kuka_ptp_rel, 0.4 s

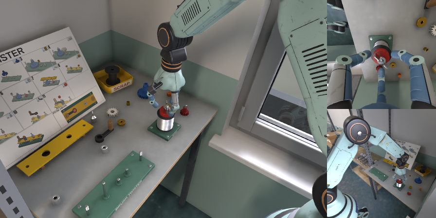R joints 4 30 100 1 42 10, 496 -32 114, 1 1 -100, 96 -26 1, 53, tips 0 -35 147, 29 17 147, -29 17 147. Torso joints 276. Base. Camera 24 407 660, 56 -51 -66, -62 -78 7

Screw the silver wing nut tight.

PTP_REL {A1 0.07, A2 -0.01, A3 0.28, A4 0.04, A5 -0.28, A6 -1.35}
GRIP(49.8)
SET_thumb({thumb_x 0.0, thumb_y 4.0, thumb_z 0.0})
SET_index({index_x -1.5, index_y -0.9, index_z 0.0})
SET_middle({middle_x 1.5, middle_y -1.0, middle_z 0.0})
